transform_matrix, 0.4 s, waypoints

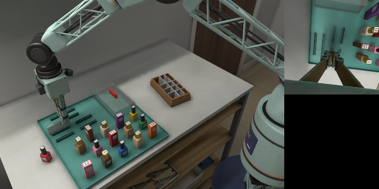R 971 127 68, 0 0 -100, -71 71 0, 1. Base. Camera 528 831 827, 11 -76 -64, -99 -13 -2
matrix: -0.706 -0.709 0.000 0.971 -0.709 0.706 0.001 0.127 0.000 0.001 -1.000 0.068; gripper: 0.001
base: 0.000 0.000 0.000

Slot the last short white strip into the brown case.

matrix: -0.474 -0.880 0.004 0.933 -0.880 0.474 -0.001 0.095 -0.001 -0.004 -1.000 0.139; gripper: 0.000
base: 0.000 0.000 -0.001
